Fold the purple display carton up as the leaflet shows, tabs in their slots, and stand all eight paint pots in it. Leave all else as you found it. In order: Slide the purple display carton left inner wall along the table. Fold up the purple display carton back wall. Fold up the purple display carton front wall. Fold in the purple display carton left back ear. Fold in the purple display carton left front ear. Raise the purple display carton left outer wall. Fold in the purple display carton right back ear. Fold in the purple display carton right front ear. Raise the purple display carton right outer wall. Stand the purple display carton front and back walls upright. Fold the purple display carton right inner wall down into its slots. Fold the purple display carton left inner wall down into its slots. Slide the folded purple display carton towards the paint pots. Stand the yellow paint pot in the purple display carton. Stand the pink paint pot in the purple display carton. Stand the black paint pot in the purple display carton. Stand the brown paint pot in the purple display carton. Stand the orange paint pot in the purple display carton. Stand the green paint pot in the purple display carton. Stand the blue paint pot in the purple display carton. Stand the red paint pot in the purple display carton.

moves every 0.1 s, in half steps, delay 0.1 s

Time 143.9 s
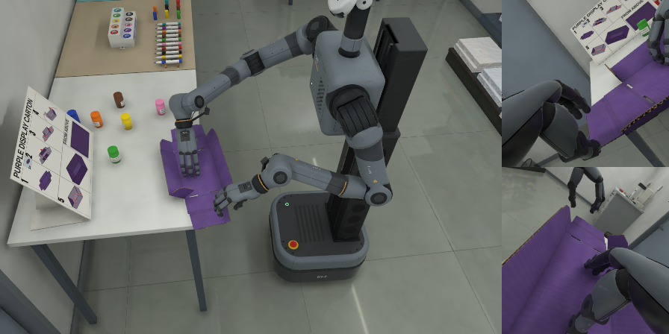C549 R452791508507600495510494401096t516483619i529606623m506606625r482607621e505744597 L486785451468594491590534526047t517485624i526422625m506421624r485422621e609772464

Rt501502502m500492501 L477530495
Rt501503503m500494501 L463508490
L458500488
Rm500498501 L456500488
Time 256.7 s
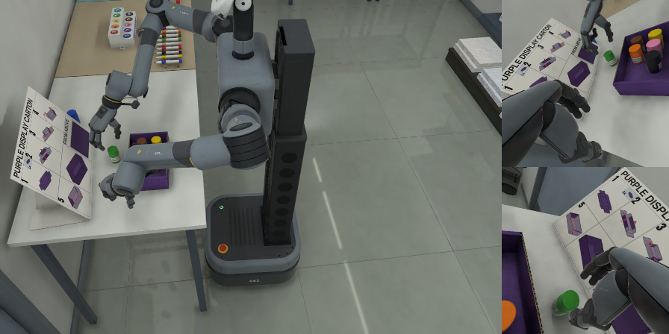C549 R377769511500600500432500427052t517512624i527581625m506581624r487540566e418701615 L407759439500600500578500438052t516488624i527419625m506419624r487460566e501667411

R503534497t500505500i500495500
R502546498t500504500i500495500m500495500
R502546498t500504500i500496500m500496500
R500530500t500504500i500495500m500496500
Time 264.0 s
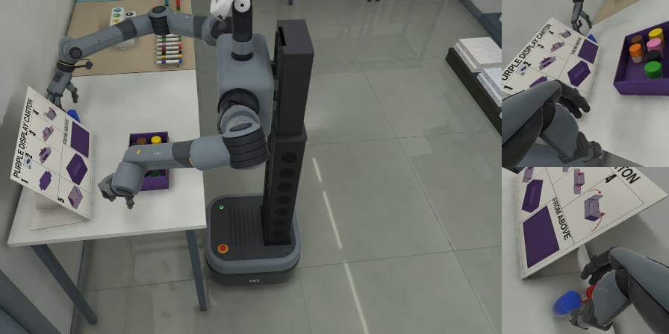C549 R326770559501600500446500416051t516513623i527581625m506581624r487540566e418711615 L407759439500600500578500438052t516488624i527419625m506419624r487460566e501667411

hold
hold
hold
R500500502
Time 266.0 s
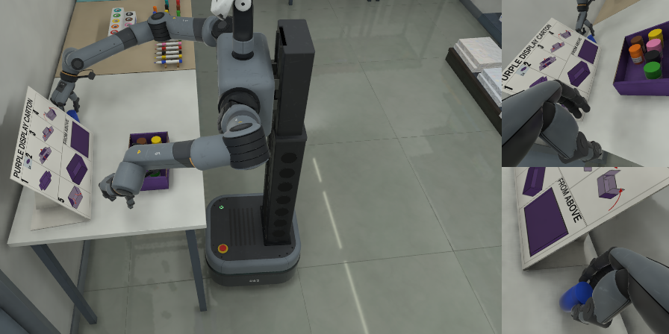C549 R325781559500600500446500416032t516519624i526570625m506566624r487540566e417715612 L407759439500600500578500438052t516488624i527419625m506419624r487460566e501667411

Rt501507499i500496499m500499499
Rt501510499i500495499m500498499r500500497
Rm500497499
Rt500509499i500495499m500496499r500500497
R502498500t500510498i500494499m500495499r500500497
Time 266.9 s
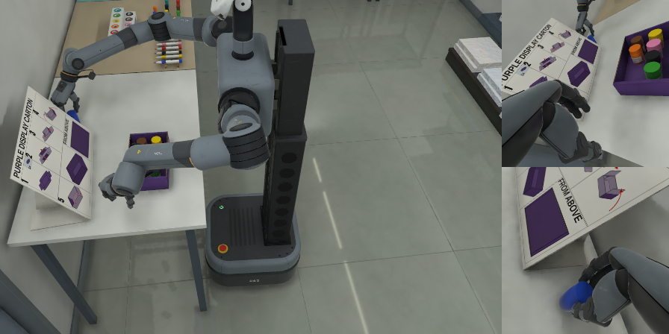C549 R325781559500600500446500416028t516522624i525568625m506565624r487540561e417715612 L407759439500600500578500438052t516488624i527419625m506419624r487460566e501667411

R500494500
R500484500r500501498
R500456500
R500420500
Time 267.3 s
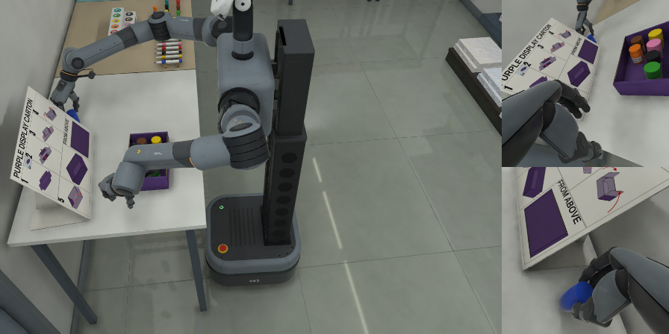C549 R325779559500600500446500416028t516522623i525568625m506565624r487540558e417715612 L407759439500600500578500438052t516488624i527419625m506419624r487460566e501667411

R505396497t501514497r500502499
R513390495500502500500t501516497i499491498m500493497e509446525
R538416486t502518496i499490498m500492497
R572452473500502500500
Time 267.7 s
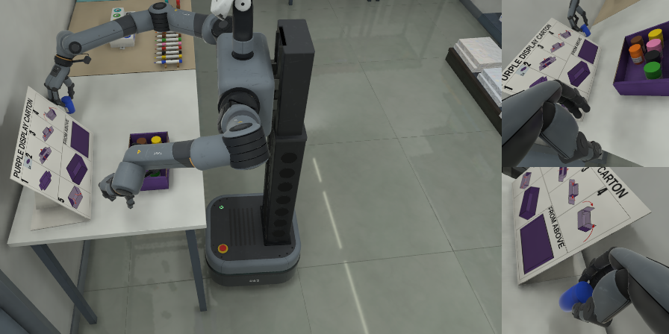C549 R326760559500600500445500416028t516522623i525568625m506565624r486542557e418706616 L407759439500600500578500437052t516488624i527419625m506419624r487460566e501667411

R595480462
R604496460498502498500
R602500458498502498500
R603500454e533480534
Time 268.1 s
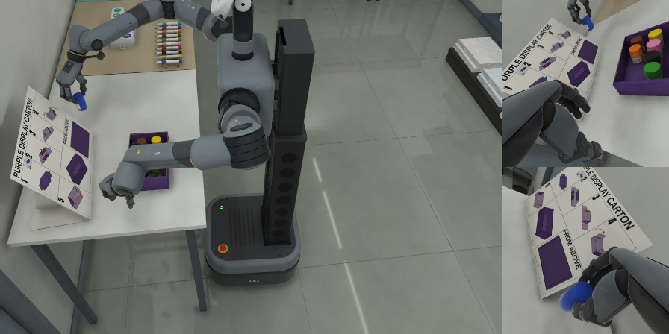C549 R345753552499600500444500417028t516522623i525568625m506565624r486543556e426700628 L407759439500600500578500437052t516488624i527419625m506419624r487460566e501667411

R598500449500502500500
R595500444
R592502439500502498500
R586500431
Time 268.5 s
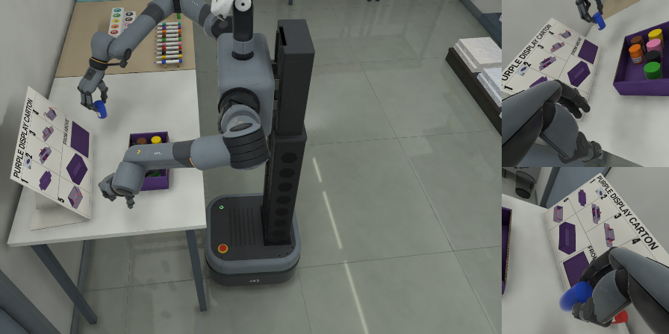C549 R366754541499600500443500418028t516522623i525568625m506565624r486543556e432697634 L407759439500600500578500437052t516488624i527419625m506419624r487460566e501667411

R581498424498502498500
R576498421
R571500416500502500500
R568500411e455516447
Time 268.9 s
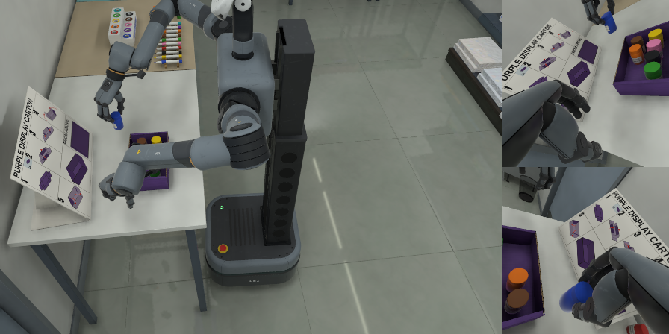C549 R384754526500600500441500419028t516522623i525568625m506565624r486543556e429700631 L407759439500600500578500437052t516488624i527419625m506419624r487460566e501667411

R566500410e452512440
R564502410500502500500
R557520421
R543552440498502500500
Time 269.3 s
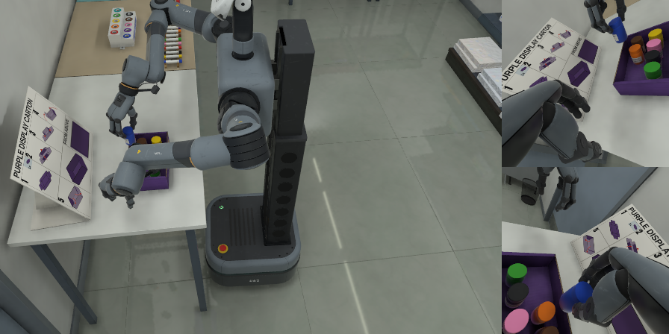C549 R399754507500600500440500420028t516522623i525568625m506565624r486543556e419703617 L407759439500600500578500438052t516488624i527419625m506419624r487460566e501667411

R527580463498502500500
R511594486
R502590498e506550493
R502576502e508540500
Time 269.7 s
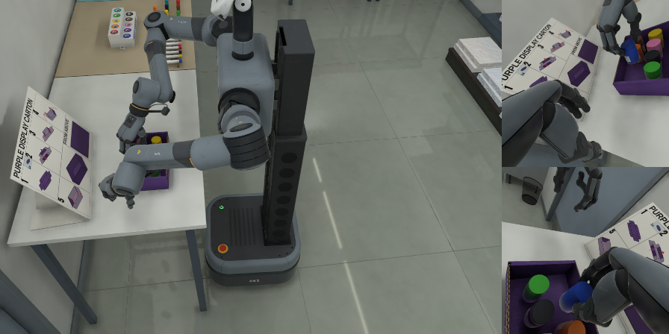C549 R405769498500600500439500421028t516522623i525568625m506565624r486543556e416715608 L407759439500600500578500438052t516488624i527419625m506419624r487460566e501667411

R500550502e506528499
R500522502
hold
hold
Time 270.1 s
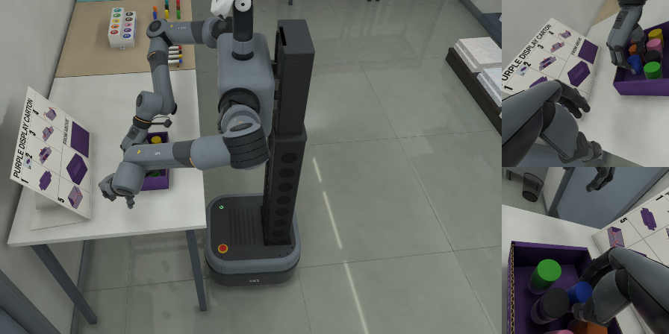C549 R405780498500600500439500421028t516522623i525568625m506565624r486543556e417721608 L407759439500600500578500438052t516488624i527419625m506419624r487460566e501667411

hold
Rt501509499i500495499m500496499
Rt500499500i500499500m500499500
R500496500i500501500m500501500
R500492500t500499500i500502500m500502500
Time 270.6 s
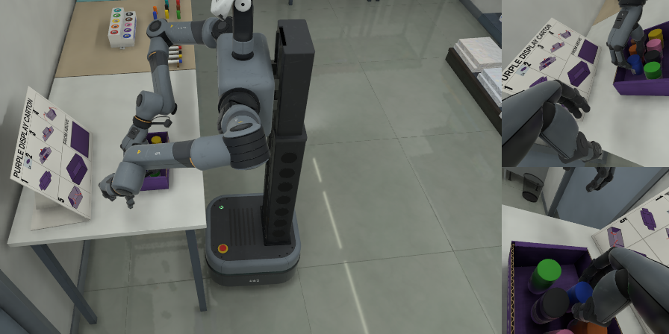C549 R405780498500600499439500421030t516520624i525568625m506565625r486543556e417721608 L407759439500600500578500438052t516488624i527419625m506419624r487460566e501667411

R500474500t500499500i500503500m500503500
R499454506502502500500t500498500i500503500m500503500
R490446535502506500500t500493500i501509500m500511500r500499504
R480448569500508500500t501492500i501510500m500513500r500499505
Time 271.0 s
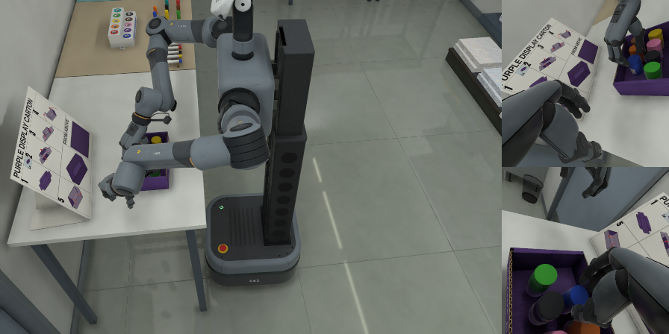C549 R405775498500600500439500421034t516519624i526571625m506568625r486543556e416718609 L407759439500600500578500438052t516488624i527419625m506419624r487460566e501667411

R473466592500510500500t501495500r500499505e539456581
R470480602500512500500r500499505
R468490605500514500500r500499505
R468496603500514498500r500499504
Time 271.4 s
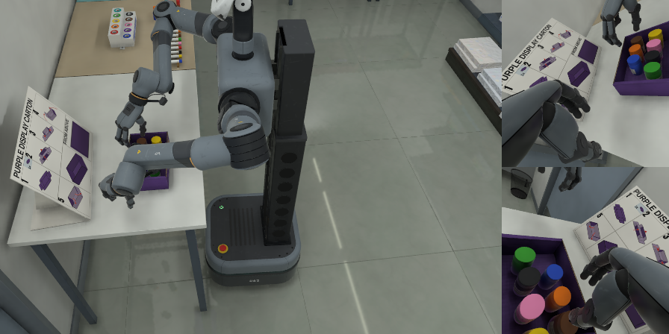C549 R399767516499600500433499426051t517512624i527581625m506581625r487541562e424709625 L407759439500600500578500437052t516488624i527419625m506419624r487460566e501667411

R464500603500514498500
R462500602500512500500
R455500598502512500500e560462544
R447500595502514498500e548460532
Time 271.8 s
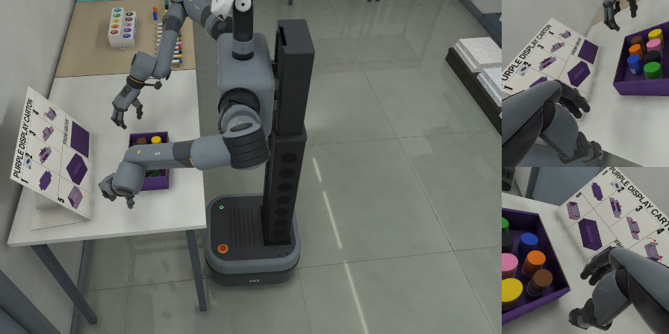C549 R392766538500600499426499433052t517512624i527581625m506581625r487540566e439703640 L407759439500600500578500437052t516488624i527419625m506419624r487460566e501667411

R435500588500514500500
R425502575500514500500
R414500560500514500500
R403498545500514500500
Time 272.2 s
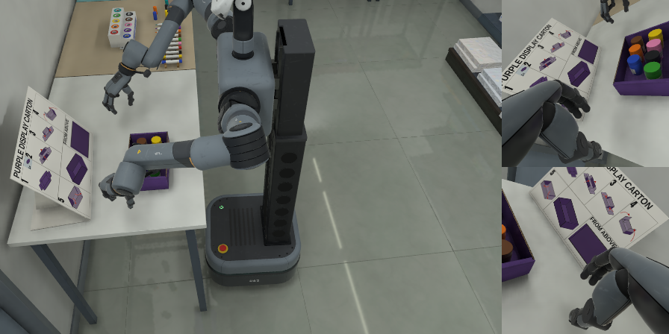C549 R378766557500600500420500440052t517512624i527581625m506581625r487540566e446697645 L407759439500600500578500437052t516488624i527419625m506419624r487460566e501667411

R397500528502514500500
R392500514502514500500
R393500500500512500500e440518456
R392500489500512502500e435516444
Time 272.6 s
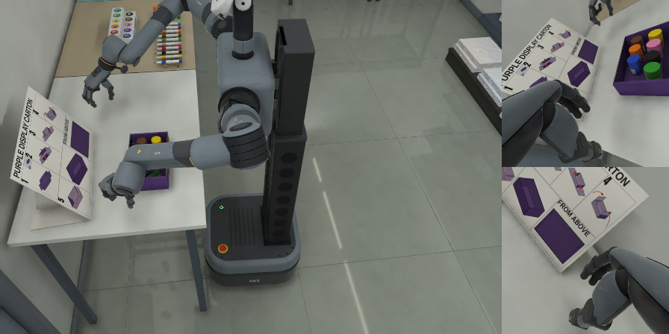C549 R356766564501600500414500449052t517512624i527581625m506581625r487540566e438699640 L407759439500600500578500438052t516488624i527419625m506419624r487460566e501667411

R393500484502514502500e436518440
R394500480502514502500e434518429
R392500477502514502500
R394504478502514502500
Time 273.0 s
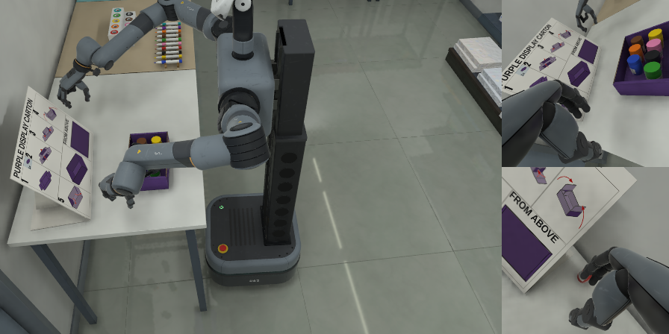C549 R333766561501600499409501457052t517512624i527581625m506581625r487540566e425703626 L407759439500600500578500438052t516488624i527419625m506419624r487460566e501667411

R398512481502512502500
R404518482502512502500
R438514486
hold
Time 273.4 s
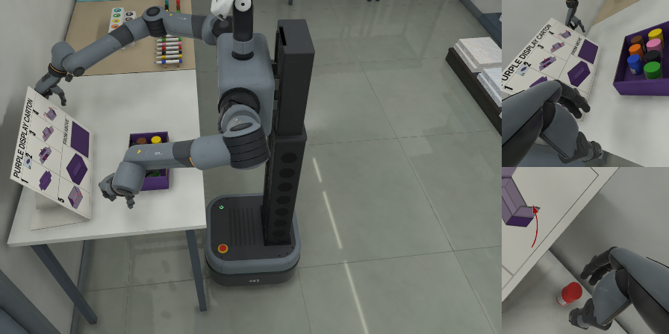C549 R311769557501600500406501466052t517512624i527581625m506581625r487540566e413708604 L407759439500600500578500438052t516488624i527419625m506419624r487460566e501667411

hold
hold
hold
R498502500
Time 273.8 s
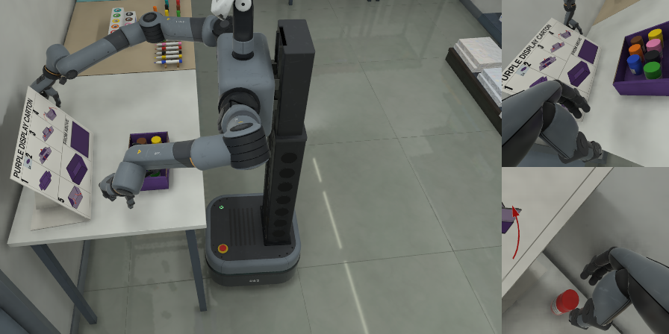C549 R308769556500600500406500467052t517512624i527581625m506581625r487540566e412709600 L407759439500600500578500438052t516488624i527419625m506419624r487460566e501667411

R498510498t500505500i500495500m500495500
R499524494
R499538494t500505500i500495500m500495500
R499546496t500504500i499494500m500495500
